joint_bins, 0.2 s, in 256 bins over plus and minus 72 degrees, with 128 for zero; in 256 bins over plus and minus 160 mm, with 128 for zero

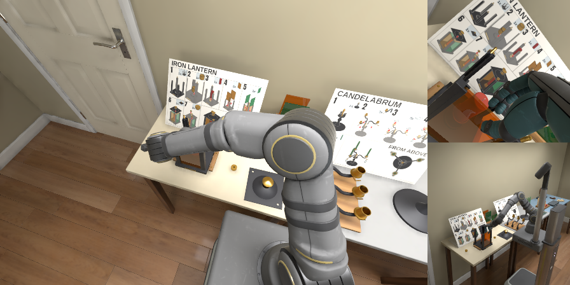R joints -28 35 47 105 -79 67 117, 344 370 175, 11 -3 -99, 99 -6 11, 19, tips 13 23 105, 20 55 106, 6 55 106. Torso joints 568. Base. Head 16 56. Camera 8 180 748, 54 15 -83, 28 -96 0

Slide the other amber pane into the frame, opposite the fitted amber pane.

139 119 130 131 133 121 118 69 128 128 128 128 128 128 128 129 127 128 128 128 128 128 128
